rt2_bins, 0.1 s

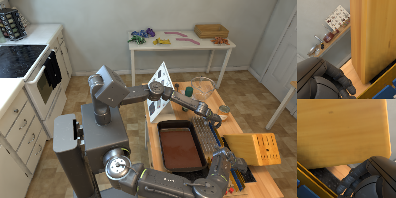R 676 -254 997, 20 -4 -98, 95 -23 20, 1, tips 13 34 103, 20 46 105, 5 48 104, -9 34 55, -18 33 50. L 740 32 995, 17 -4 -98, -96 22 -17, 0, tips 13 -34 103, 19 -46 105, 5 -47 104, -8 -34 55, -18 -33 49. Base. Camera 41 -575 1894, 27 72 -64, 94 -33 3

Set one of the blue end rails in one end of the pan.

0 128 128 124 128 128 128 239 128 128 128 128 128 128 128 128 128 128 128 128 128 128 129 128 128 124 128 128 128 239 128 128 128 128 128 128 128 128 128 128 128 128 128 128 128 128 128 128
